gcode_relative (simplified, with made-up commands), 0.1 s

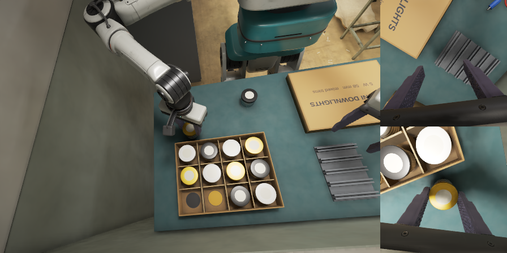R 382 -342 854, 0 0 -100, -45 -90 0, 56. L 474 109 928, 0 0 -100, 70 71 0, 80. Base. Camera 609 -265 1425, -38 -12 -92, 3 99 -14

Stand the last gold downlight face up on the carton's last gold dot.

T1 G91 G1 X0.1 Y0.0 Z5.9 A0.0 B0.0 C0.0 S46.3
